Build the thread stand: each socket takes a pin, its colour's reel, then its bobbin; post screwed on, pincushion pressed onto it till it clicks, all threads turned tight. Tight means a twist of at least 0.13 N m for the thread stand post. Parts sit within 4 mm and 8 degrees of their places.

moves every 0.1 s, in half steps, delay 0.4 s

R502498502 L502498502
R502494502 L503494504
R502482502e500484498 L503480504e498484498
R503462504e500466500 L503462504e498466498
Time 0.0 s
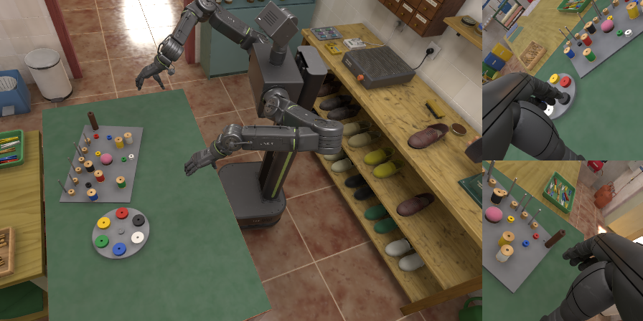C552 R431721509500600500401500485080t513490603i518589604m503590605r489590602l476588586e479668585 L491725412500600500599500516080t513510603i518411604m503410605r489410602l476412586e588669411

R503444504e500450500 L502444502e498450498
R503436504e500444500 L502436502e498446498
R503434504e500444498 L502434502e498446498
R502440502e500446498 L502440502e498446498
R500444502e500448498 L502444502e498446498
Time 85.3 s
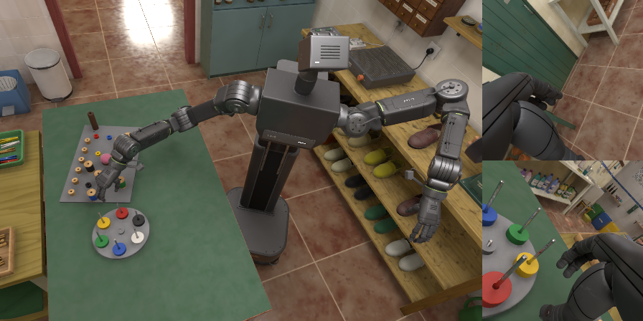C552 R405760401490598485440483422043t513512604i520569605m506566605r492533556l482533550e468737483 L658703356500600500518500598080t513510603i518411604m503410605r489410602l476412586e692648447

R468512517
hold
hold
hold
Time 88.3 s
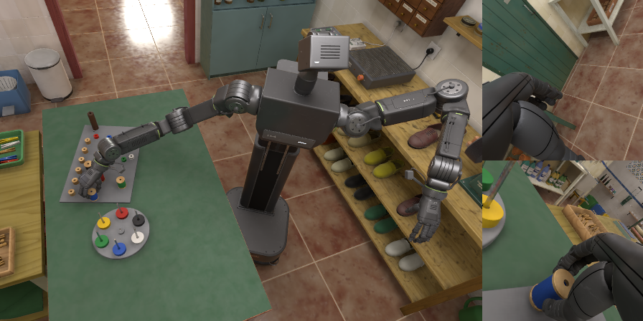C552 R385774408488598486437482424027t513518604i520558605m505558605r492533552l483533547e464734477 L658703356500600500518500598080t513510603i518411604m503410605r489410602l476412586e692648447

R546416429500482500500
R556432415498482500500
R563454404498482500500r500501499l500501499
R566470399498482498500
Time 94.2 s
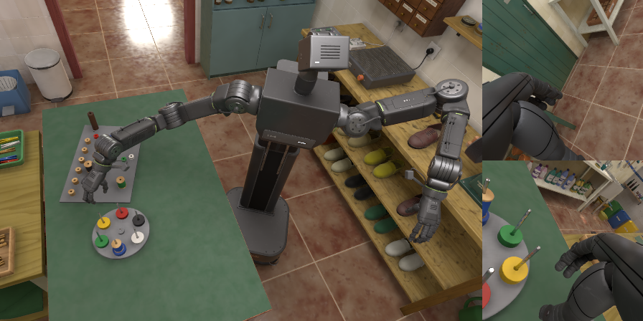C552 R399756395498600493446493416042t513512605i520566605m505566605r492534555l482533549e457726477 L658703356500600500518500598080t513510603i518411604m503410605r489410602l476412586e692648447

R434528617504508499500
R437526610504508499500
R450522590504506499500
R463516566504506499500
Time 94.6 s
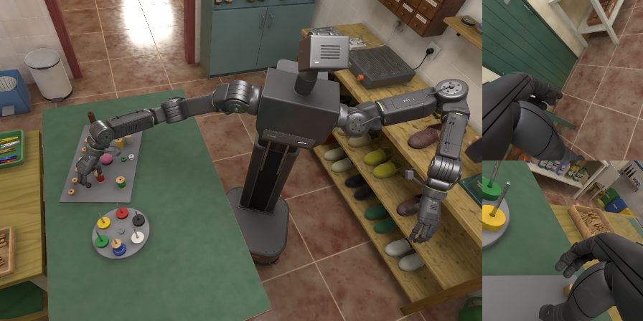C552 R386761418499600497441497419042t513512605i520566605m505566605r492534555l482533550e458725483 L658703356500600500518500598080t513510603i518411604m503410605r489410602l476412586e692648447

R479510539
hold
hold
hold
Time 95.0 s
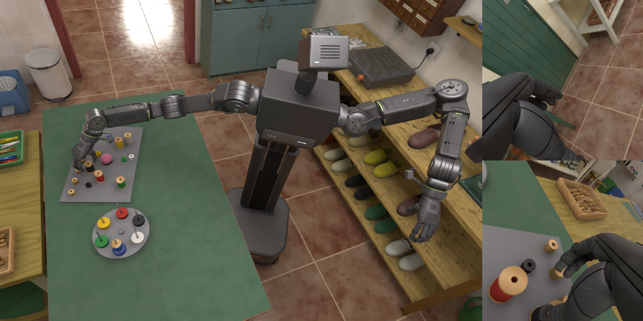C552 R375766437501600498437499422042t513512605i520566605m505566605r492534555l482533550e457722484 L658703356500600500518500598080t513510603i518411604m503410605r489410602l476412586e692648447

hold
R502518502
R502534502502502502500
R502546502
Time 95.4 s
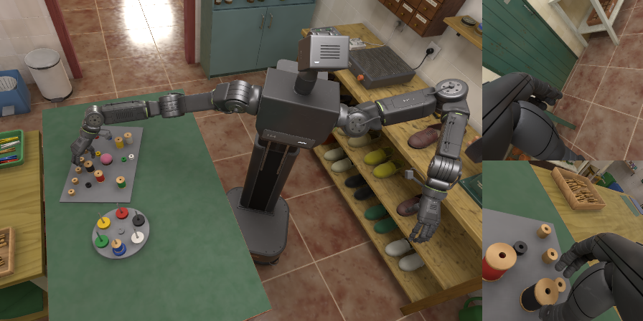C552 R373767442500600499436500423042t513512605i520566605m505566605r492534555l482533550e456721484 L658703356500600500518500598080t513510603i518411604m503410605r489410602l476412586e692648447

R500542500
R502528500
hold
R502502502
hold
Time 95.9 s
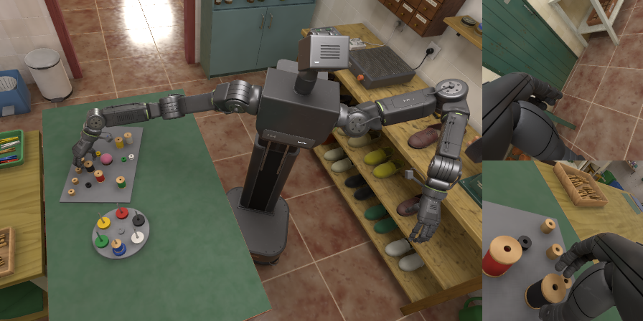C552 R373772442500600500436500423042t513512605i520566605m505566605r492534555l482533550e456722483 L658703356500600500518500598080t513510603i518411604m503410605r489410602l476412586e692648447

hold
Rt500503500i500497500m500497500
Rt500505500i500495500m500495500
Rt500505500i500495500m500495500
Rt500505500i500495500m500495500
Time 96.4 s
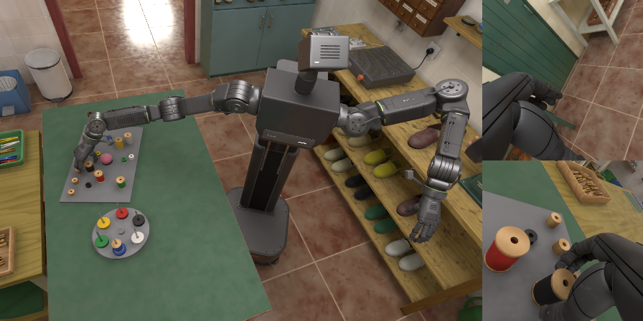C552 R373775442500600500436500424042t513512605i520566605m505566605r492534555l482533550e457723481 L658703356500600500518500598080t513510603i518411604m503410605r489410602l476412586e692648447

Rt500505500i500496500m500496500
Rt500501500i500499500m500499500
Rt500505499i499498499m500498499
Rt501509498i499496499m500496498r500500497l500500498
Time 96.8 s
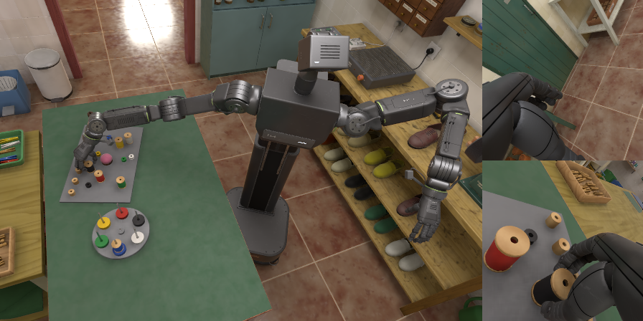C552 R373775442500600500436500424032t513516605i520561605m505562605r492534555l482533550e457723481 L658703356500600500518500598080t513510603i518411604m503410605r489410602l476412586e692648447

R500496500t501512497i499494499m500494498l501500498
R502478500500498500500
R502452498500496500500i500493499m500493499r500500498l501500498
R507420493500492500500t500511498r500500498
R512394484500490500500r500500498l500500498
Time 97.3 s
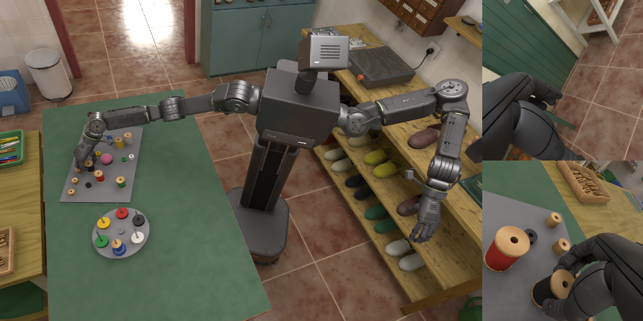C552 R373775442500600500436500424027t513519604i520559605m505559605r492534555l482533549e457723481 L658703356500600500518500598080t513510603i518411604m503410605r489410602l476412586e692648447

R525384464500486500500i499495499m499494498r500500498l500500498
R536390444500484500500
R551414420500484500500t501511498i499496499m500495498r500500498l500500498
R563442402500484500500t500510498r500501498l500501498e490478503
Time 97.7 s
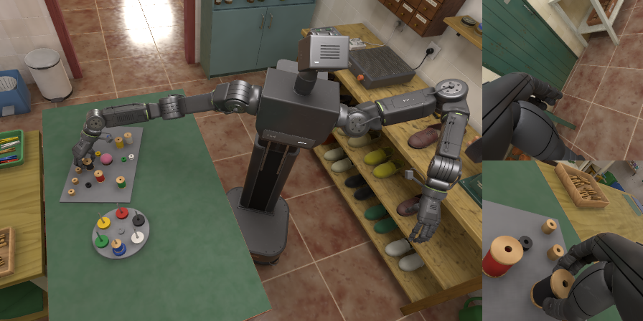C552 R373769441500600500437500422026t513519604i520558605m506559605r492534551l483533547e456722483 L658703356500600500518500598080t513510603i518411604m503410605r489410602l476412586e692648447

R573470390500486498500t500509498e492480501
R581488387500486498500e491484495
R587498390498486498500t501510498r499501499l500501499
R594500396498486498500
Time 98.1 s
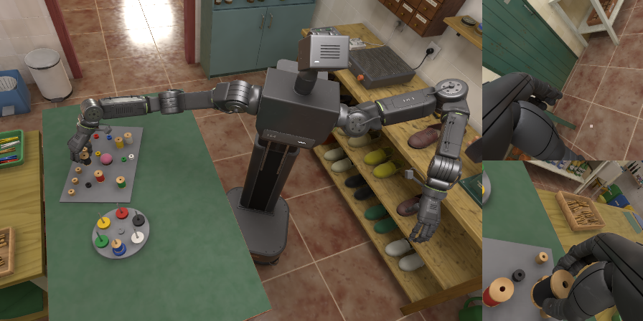C552 R378751433499600501444500417026t513519605i520558605m505558605r492534549l482533545e455718486 L658703356500600500518500598080t513510603i518411604m503410605r489410602l476412586e692648447

R601498403498486498500t501512497i499495499
R606498408498488498500r500501499
R613498415498488498500
R616500423498488498500m499494498
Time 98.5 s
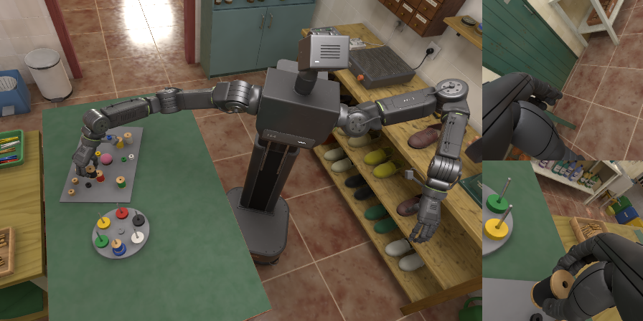C552 R391747414499600502451501413026t513519604i520558605m506558605r492535548l482534543e453715485 L658703356500600500518500598080t513510603i518411604m503410605r489410602l476412586e692647447

R615502429498486498500
R608504436498486498500
R588506449e493494481
R563508463498492498500
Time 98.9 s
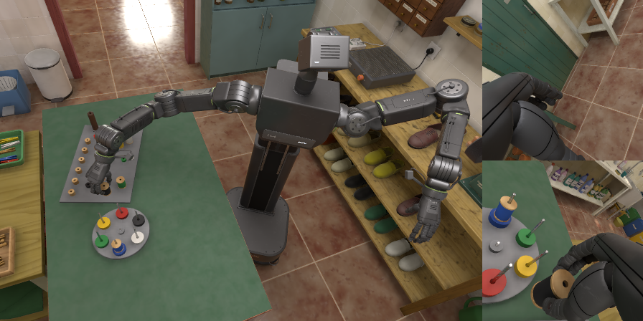C552 R408747397499600501457501410026t513520604i520558605m506559605r491536547l482535542e453716482 L658703356500600500518500598080t513510603i518411604m503410605r489410602l476412586e692648447

R536506481
hold
hold
hold
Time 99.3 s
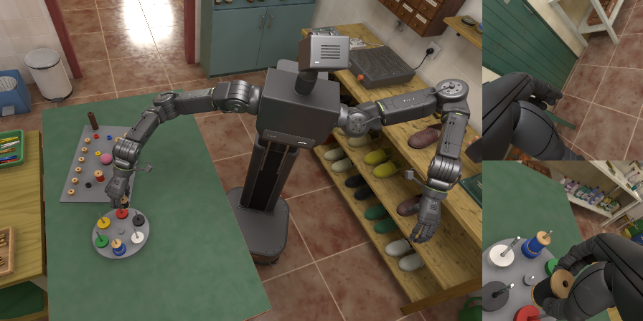C552 R426748386499600501464501407026t513520604i520558605m505559605r491536547l482535542e452716479 L658703356500600500518500598080t513510603i518411604m503410605r489410602l476412586e692647447

hold
R509504509498500498500
R516510516495500497500
R519516518t500511498
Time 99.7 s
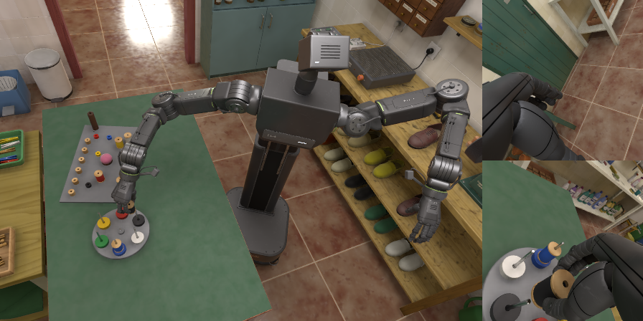C552 R430748383500600500466500406026t513520604i520558605m505559605r491536547l482535542e451715478 L658703356500600500518500598080t513510603i518411604m503410605r489410602l476412586e692647447

R514520512
R507526507
R504536501
R502552500
R502566498
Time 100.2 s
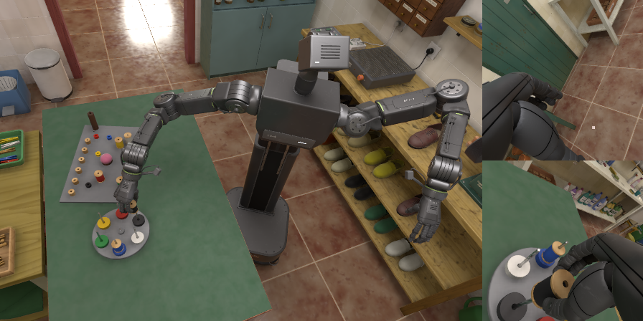C552 R432750385501600499466499406026t513520604i520558605m505559605r491536547l482535542e453718480 L658703356500600500518500598080t513510603i518411604m503410605r489410602l476412586e692647447

R502570500
R502564500
R502550502
R500534502
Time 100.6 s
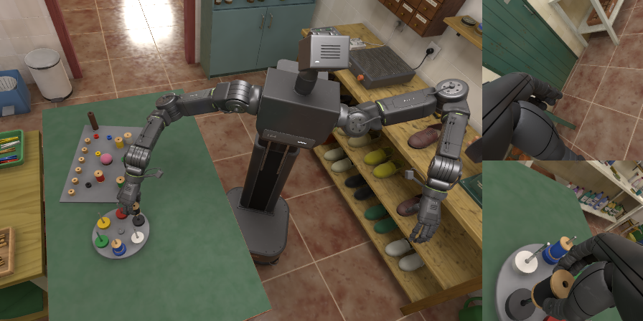C552 R433756385501600499466499406026t513519604i520558605m505559605r491536547l482535542e455720481 L658703356500600500518500598080t513510603i518411604m503410605r489410602l476412586e692647447

R500518502
Rt499510498
hold
hold
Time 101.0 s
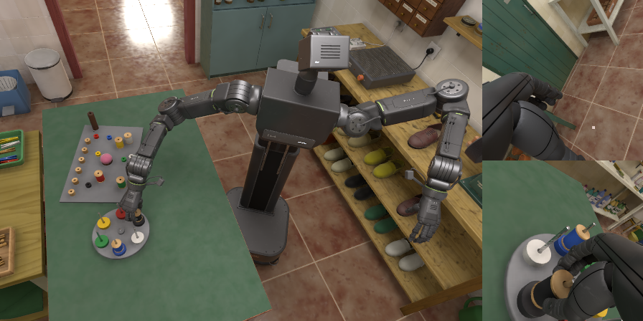C552 R434768384501600499466499406026t513519604i520558605m505559605r491536547l482535542e457725480 L658703356500600500518500598080t513510603i518411604m503410605r489410602l476412586e692647447

hold
R500500502500504500500t500505499i500498499m500497499
R500500502500506500500t501500500i500501500m500499500
R500500502500508500500t500499500m500501500
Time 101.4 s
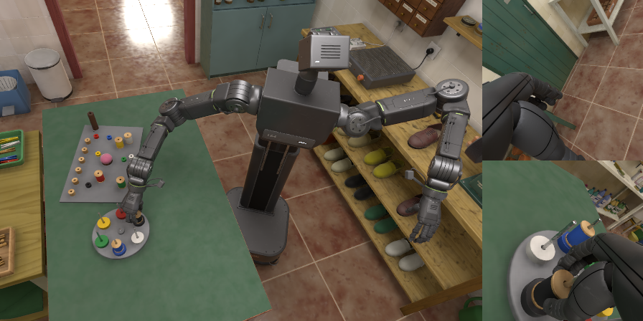C552 R434770384501600498466499406026t512519604i520558605m505559605r491536547l482535542e458725480 L658703356500600500518500598080t513510603i518411604m503410605r489410602l476412586e692647447

R500500502500508500500t500499500i500502500m500502500
R500500500500510500500t500498500i500502500m500503500
R500496500498510500500t500497500i500503500m500503500
R500480502t500494500i500507500m500506500r500499503l500499502
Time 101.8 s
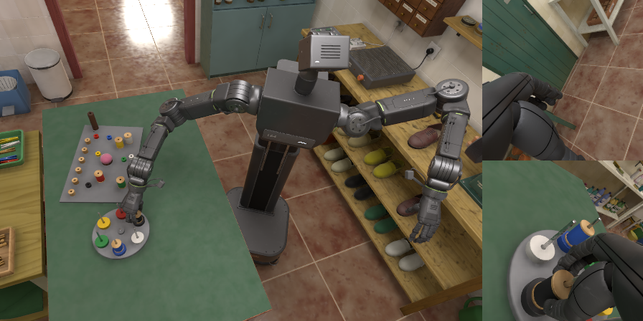C552 R434770384501600499464499407027t512518604i520558605m505559605r491536547l482535542e458726480 L658703356500600500518500598080t513510603i518411604m503410605r489410602l476412586e692647447

R499458504t501496500l500498504
R486436516498506502500r500498506l500499503
R470424533496510503500r500499503l501499505
R449430556495514505500
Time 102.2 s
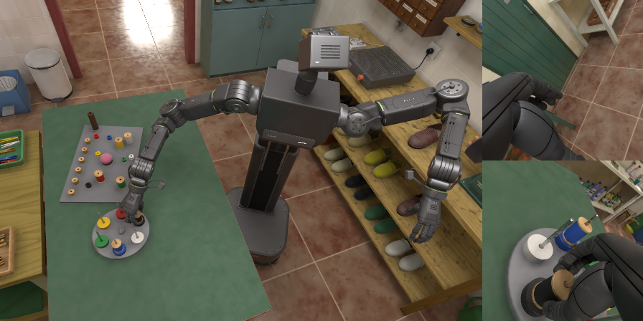C552 R433770384501600499459499409033t512516605i520561605m505562605r491536547l482535542e459727479 L658703356500600500518500598080t513510603i518411604m503410605r489410602l476412586e692647447

R432446574495516505500r500500502
R418466587495516505500
R410478590495516505500m501500500l500500501
R408490592495514505500r500500502
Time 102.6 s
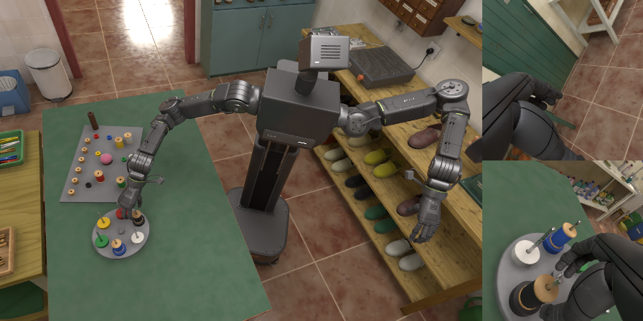C552 R431761386500600497456497410042t513512605i520567605m505567605r492534552l482533547e457724482 L658703356500600500518500598080t513510603i518411604m503410605r489410602l476412586e692647447

R408496592497514507500
R408504594497514507500
R408510594495516507500
R410520592495516505500
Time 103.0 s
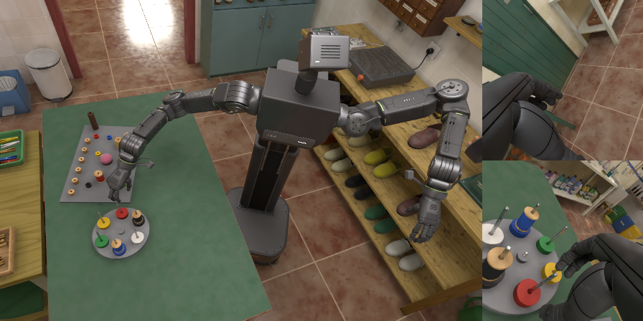C552 R421754398498600494449493414042t513512605i520567605m505567605r492534554l482533549e460723490 L658703356500600500518500598080t513510603i518411604m503410605r489410602l476412586e692648447

R414530589495516505500
R424546578495516507500
R438560563495516507500
R460562542497514505500
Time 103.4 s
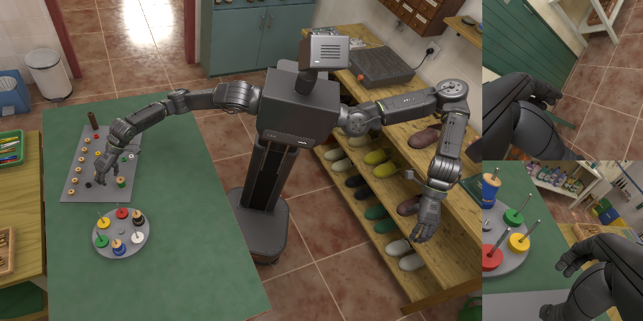C552 R403753415494599491442489420042t513512605i520567605m506567605r492534555l482533550e464724496 L658703356500600500518500598080t513510603i518411604m503410605r489410602l476412586e692648447

R479554523497510505500
R493534509
hold
hold
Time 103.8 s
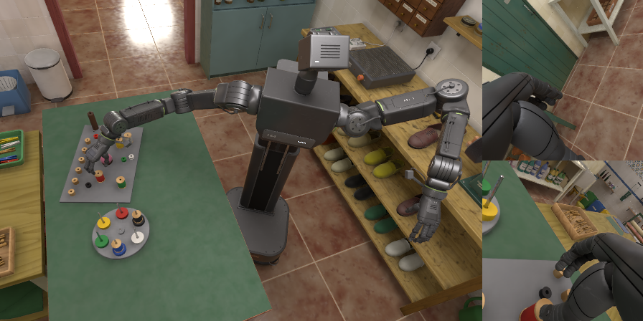C552 R389760429490599488435484426042t513512605i520567605m506567605r492534555l482533550e466726498 L658703356500600500518500598080t513510603i518411604m503410605r489410602l476412586e692648447

hold
hold
R498516498
R495532497
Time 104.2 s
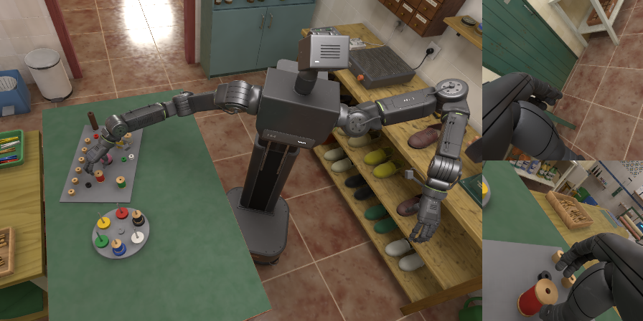C552 R387767432488598487432482429042t513512605i520567605m506567605r492534555l482533550e468729497 L658703356500600500518500598080t513510603i518411604m503410605r489410602l476412586e692647447

R495544497
R498542498
R500528500
hold
hold
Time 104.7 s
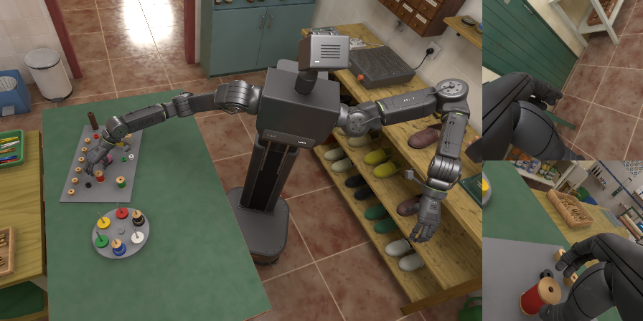C552 R386768431488598487432482429042t513512605i520567605m506567605r492534555l482533550e468730496 L658703356500600500518500598080t513510603i518411604m503410605r489410602l476412586e692647447

R500500502
hold
Rt500503500i500497500m500497500
Rt500505500i500495500m500495500
